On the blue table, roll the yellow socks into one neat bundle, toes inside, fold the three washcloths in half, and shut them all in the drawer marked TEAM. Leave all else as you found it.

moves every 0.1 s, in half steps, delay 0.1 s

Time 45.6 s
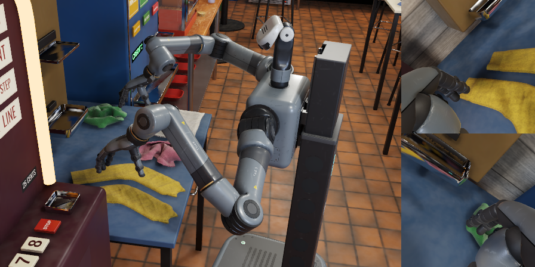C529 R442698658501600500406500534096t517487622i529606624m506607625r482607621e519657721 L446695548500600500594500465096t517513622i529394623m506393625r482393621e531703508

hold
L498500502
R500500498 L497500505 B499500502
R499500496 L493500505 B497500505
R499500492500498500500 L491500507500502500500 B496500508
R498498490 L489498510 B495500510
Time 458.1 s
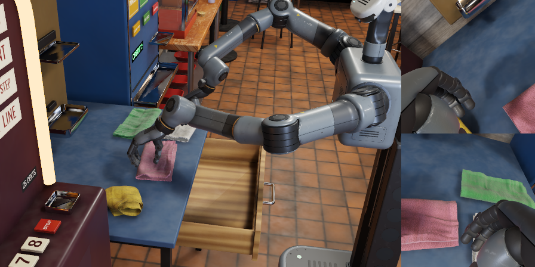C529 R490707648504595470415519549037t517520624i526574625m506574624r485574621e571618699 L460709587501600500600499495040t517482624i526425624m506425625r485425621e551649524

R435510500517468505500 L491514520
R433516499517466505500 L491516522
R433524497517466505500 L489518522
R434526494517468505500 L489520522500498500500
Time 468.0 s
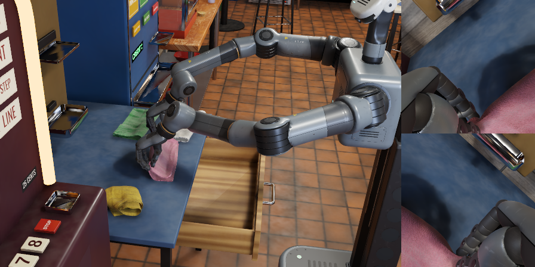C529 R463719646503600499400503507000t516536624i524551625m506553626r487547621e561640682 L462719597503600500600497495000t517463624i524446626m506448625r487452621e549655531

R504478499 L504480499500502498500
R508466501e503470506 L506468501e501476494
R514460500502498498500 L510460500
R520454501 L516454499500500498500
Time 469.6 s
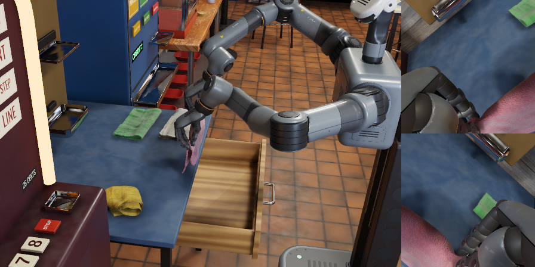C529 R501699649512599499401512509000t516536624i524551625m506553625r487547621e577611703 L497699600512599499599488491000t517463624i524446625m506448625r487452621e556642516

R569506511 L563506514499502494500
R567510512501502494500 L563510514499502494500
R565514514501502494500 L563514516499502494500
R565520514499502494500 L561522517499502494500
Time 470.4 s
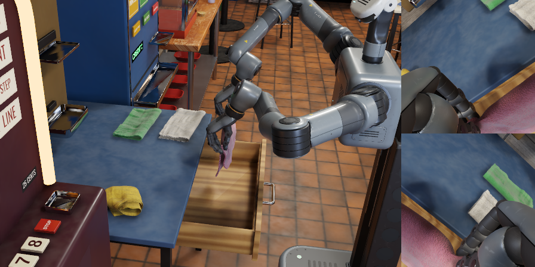C529 R530706655520598498403520511000t516536624i524551625m506553625r487547621e590608714 L524707606519598498598480490000t517463624i524446625m506448625r487452621e557646514

R556540511499500494500 L553540512499502494500
R552540510499500496500 L550542510
R550546508499500496500 L550546508499502496500
R546548507499500496500 L544548507499502496500
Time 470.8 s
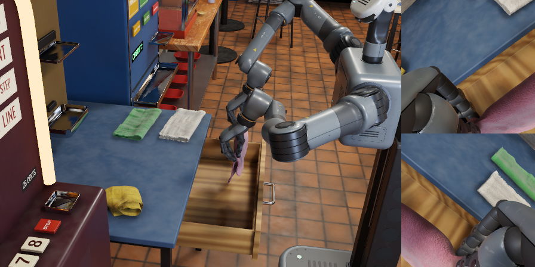C529 R542715657523597497403523512000t516536624i524551625m506553625r487547621e593609717 L536716608523597497597477489000t517463624i524446625m506448625r487452621e556650515

R539546506501500496500 L540548508
R531542503 L533542505500500498500
R525536502500502498500 L525536502500500498500
R518526501 L518528501500500498500
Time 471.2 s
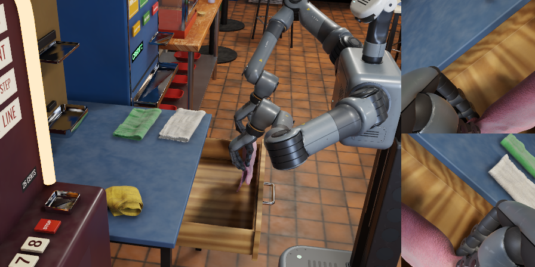C529 R550725658525597497404525512000t516536624i524551625m506553625r487547621e591613718 L544725610525597497596475488000t517463624i524446625m506448625r487452621e556656517

R514518502500500498500 L512520502
R508510501 L508510501
hold
hold
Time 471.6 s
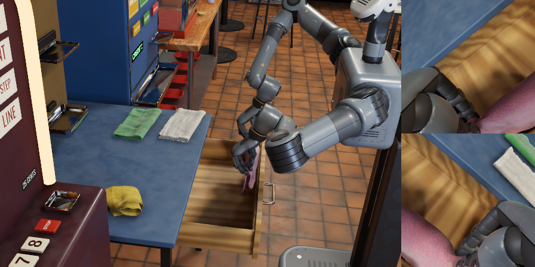C529 R553728659526597497404526512000t516536624i524551625m506553625r487547621e590615718 L546729610525597497596475489000t517463624i524446625m506448625r487452621e557660518

hold
hold
hold
hold
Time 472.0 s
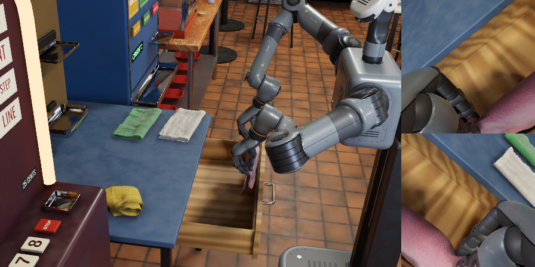C529 R553728659526597497404526512000t516536624i524551625m506553625r487547621e590615718 L546729610525597497596475489000t517463624i524446625m506448625r487452621e557659518

hold
hold
R498490500499500496500 L496490501499500496500
R494478501499500492500e510482500 L494478501501500492500
R492466501498500488500e514478500 L492464501500500486500
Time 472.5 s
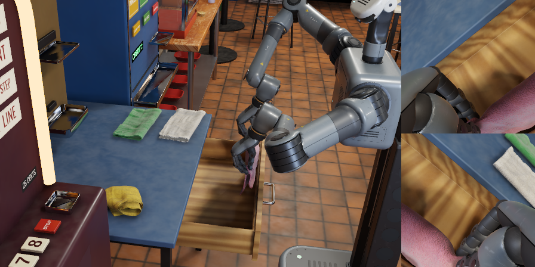C529 R552727659528596496405528512000t516536624i524551625m506552625r487547621e590615718 L545727610527596497596473489000t517463624i524446625m506448625r487452621e557659518

R492456501497500484500 L492456501497500484500
R494452501497500480500 L492452501497500482500
R498454500497500478500 L496452503499500478500
R508454499498500476500t506536483 L506452501498498476500
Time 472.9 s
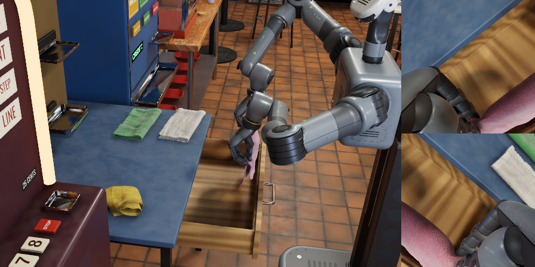C529 R551716659541591494410541511000t516536624i524551625m506552625r487547621e595611719 L545717610541591495590459489000t516463624i524447625m506449625r487452621e555652518

R518458497498500474500 L520458499498498474500
R534466495496500472500 L534464497498500472500e496476503
R546476495496500474500 L546474497498500472500
R554490493497500478500 L554490495497500478500
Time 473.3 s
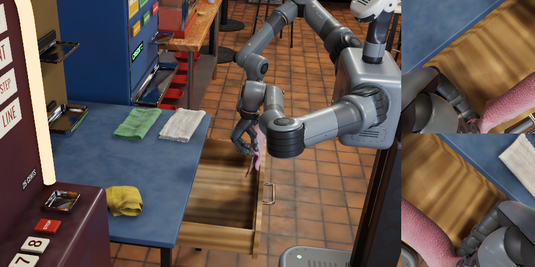C529 R558708658558581493419558510000t516536624i524551625m506552625r487547621e598610721 L552709609558581493581442490000t516463624i524447625m506449625r487452621e555648518

R558504493497500482500 L558506493497500484500
R552516494497500484500e500502502 L552516494500500486500
R542524495500500486500e492506499 L542522495500500486500
R528534496e488518504 L526534496
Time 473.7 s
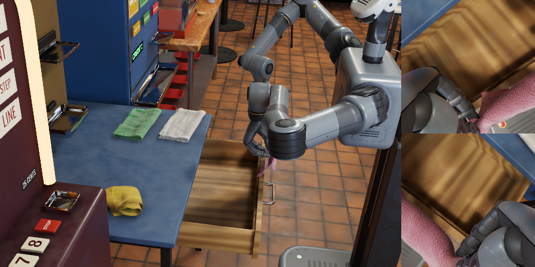C529 R570711656567574491427567509000t516536624i524551625m506552625r487547621e598611722 L563711608566574492574433491000t516464624i524447625m506449625r487452621e555650517

R514546498500500500500e485528504 L514546498
R506552501 L506554499498500502500
R500556500501500504500 L502558500499500504500
R490552500501500508500 L492554499501502508500
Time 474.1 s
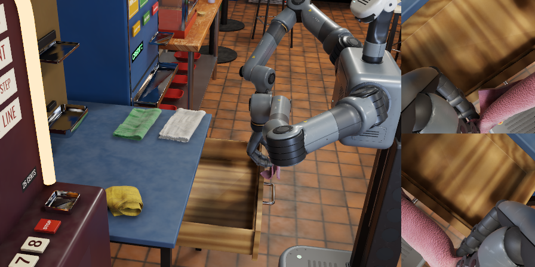C529 R572720656567574492427567509000t516536624i524551625m506552625r487547621e595616722 L565720608567574492574433491000t516464624i524447625m506449625r487452621e556654517

R478546501502500510500 L478548500502500510500
R468542505502500512500 L468542501502500512500
R460538506500500512500 L462538502500500512500
R458534505500500512500 L460534504502500514500
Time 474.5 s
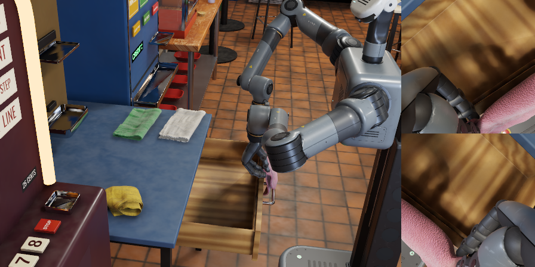C529 R565731657560579492421561510000t516536624i524551625m506552625r487547621e588621719 L558732608560579492579439491000t516463624i524447625m506449625r487452621e556660519

R460530504502500514500 L460532504502500514500
R462526504502500514500 L462528502502500514500
R464522504502500514500 L464522502500500512500
R472516504502500510500 L470516503500500510500e495500507
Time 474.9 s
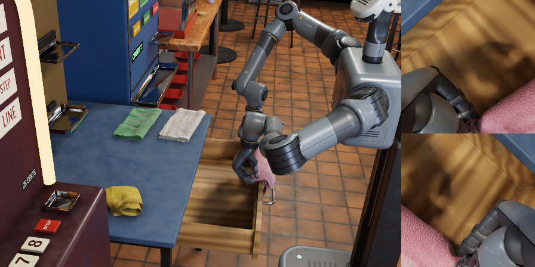C529 R556738658553585494416553510000t516536624i524551625m506552625r487547621e584624717 L550738609553585493584447490000t516463624i524447625m506449625r487452621e556663520

R480512503501500506500e491500493 L478510503501500508500
R488506502501500504500e493496493 L490504502
hold
hold
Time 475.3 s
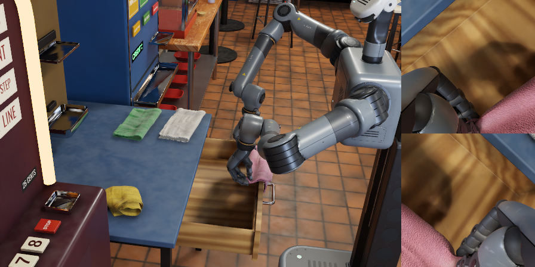C529 R553739658550586494414550511000t516536624i524551625m506552625r487547621e583624715 L547740610550587494586450490000t516463624i524447625m506449625r487452621e555662521

L500500500
hold
hold
hold
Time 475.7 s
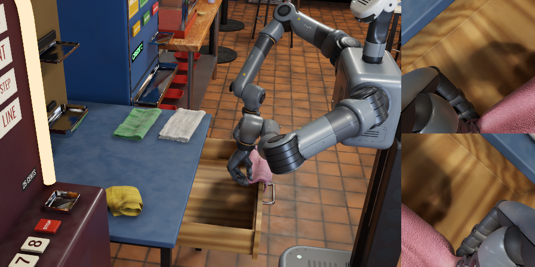C529 R553739658550586494414550511000t516536624i524551625m506552625r487547621e583624715 L547740610550587494586450490000t516463624i524447625m506449625r487452621e556662521

hold
hold
hold
R498506500500500502500 L498506500500502502500
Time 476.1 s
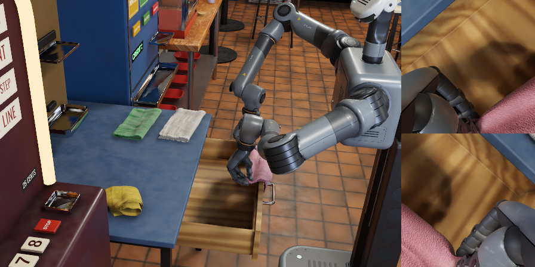C529 R553739658550586494414550511000t516536624i524551625m506552625r487547621e583624715 L547740610550587494586450490000t516463624i524447625m506449625r487452621e556662521

R494512501501500504500 L494512499501502504500
R490518502501500504500 L490518500501500504500
R486522502501500506500 L486522500501500506500
R482526503501502508500 L482526501501500506500
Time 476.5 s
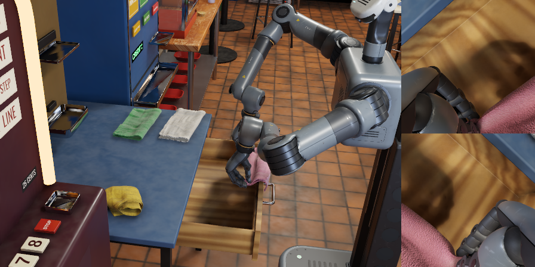C529 R551743659547588494413548511000t516536624i524551625m506552625r487547621e581626714 L545743610547588494587453489000t516463624i524447625m506449625r487452621e556664521

R480528503501500508500 L482528501501500508500
R480528503501500508500 L482530501501500508500
R480528503499500508500 L480530501501500508500
R480530503499500508500 L478530501501500508500
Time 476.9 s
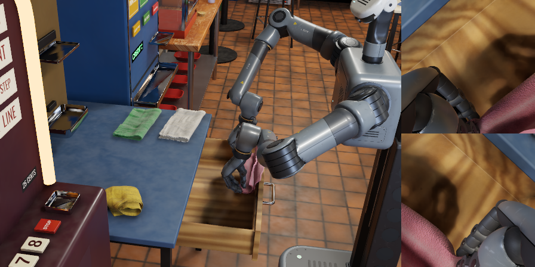C529 R547749659542591495410542511000t516537624i524551625m506553625r487547621e578630712 L540750611542591495590457489000t516463624i524447625m506449625r487452621e556668523

R480530501501500508500 L480530503500500510500
R478528501502500510500 L480528501500500510500
R478528503502500510500 L478526501502500510500
R476524504502500510500 L476524502502500510500
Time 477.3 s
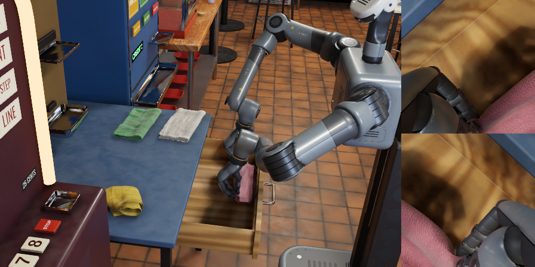C529 R543755660537593495408537512000t516537624i524551625m506553626r487547621e576633710 L536755611537593495592463489000t516463624i524446625m506449625r487452621e556670524

R474520504502500510500 L476520502502500510500m500512494e497504509
R470516505502500510500 L472516502502500510500e497504509
R470512505502500510500 L470512503502502510500e499506508
R470510503502500510500 L470510503502502510500i498522490
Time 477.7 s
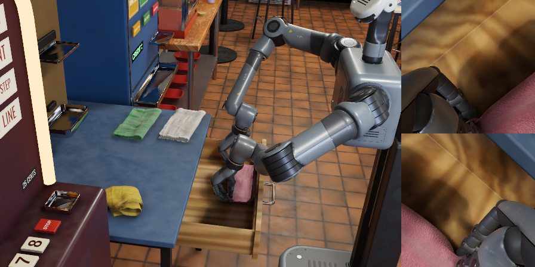C529 R536759661531595496406531512000t516537624i524551625m506553626r487547621e574637708 L530760612530595496595470489000t516463624i524446625m506449625r487452621e556672526

R472508502502500510500 L472508502502500510500
R478504503501500508500 L478506501501500508500
R484502503501500506500 L484502501t505465483
R492502501 L492500501500500502500
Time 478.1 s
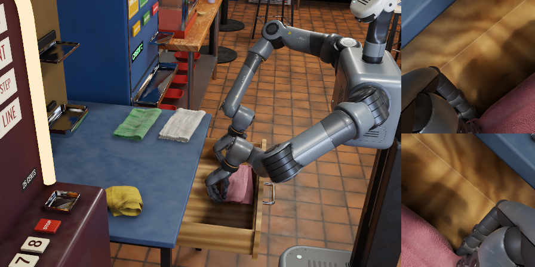C529 R531761661525597497404525512000t516537624i524551625m506553626r487547621e572639707 L524761613524597497596475488000t516463624i524447626m506449625r487452621e556673528

L498500500
hold
hold
R498502500i498478489r500501500 L500502500
R498504500t504523490i499488495m500496496r499507501 L498506500t504477490i499512494m500503497r499494501
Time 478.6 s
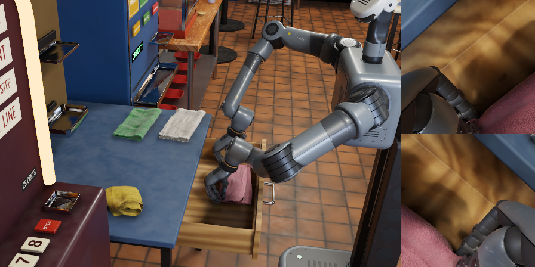C529 R530761661524597497404524512000t516537624i524551625m506553626r487547621e572639707 L523761613524597497596476488000t516463624i524447626m506449625r487452621e556674528

R498504500t502500498i501507500m500510499r499516501 Lt501500498i501494499m500488500r499484501
Rt501483500i502519500m500519499r498527502 L498502500t501516500i502483500m500476501r498475500
R498498500500500502500t501480500i502520499r498518500 L498500500500500502500t501520500i502480499m500479500r498479500
R498496500501500504500t501481501i502518499m500514500r499509499 L498498500501500504500t501521501i502482499m500485499r499489499
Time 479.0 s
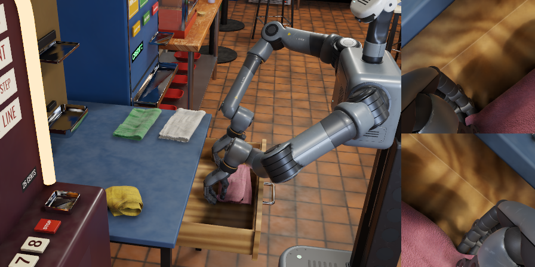C529 R530762661524597497404524512017t517530623i525562625m506565625r486567623e572640707 L523762613524597497596476488017t517469623i525437625m506434626r486434622e556674528

R498496500501500504500t500493500i501509499m500506500r500504498 L500496500501500504500t500509500m500494499r500496499
R498496500501500504500i500503500 L500496500501500504500t500501500m500499499
R498494500501500506500 L498494500501500506500i500500501m500501500r500499500
R498492500t500501500 L498492500501500506500i500503500r500499500
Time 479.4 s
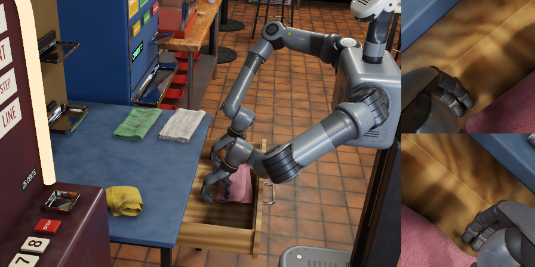C529 R529761662520598498403520512039t517519624i526575625m506574625r485574621e573640707 L522761613520598498597480488041t517481623i526423624m506425624r485426621e557674528

R498490500501500504500 L498490500501500504500i500503500
R500488500501500506500 L498488500501500504500i500502500
R500484500501500508500 L498484500501500506500
R500478500501500508500 L500478500499500508500
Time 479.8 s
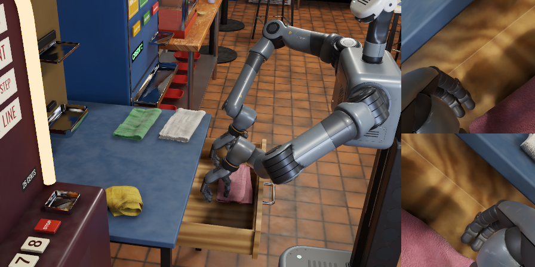C529 R529759662517599498402517512039t517519624i526574625m506574625r485574621e573639708 L522759613517599498598483488039t517481623i526425624m506426624r485426621e557674527

R502470500499500508500 L502470500500500510500
R504464499500500510500 L504464501502500510500e498484488
R506458499502500510500e512472510 L508458501501500508500e496480488
R510452498501500508500 L510452498501500508500e498480486
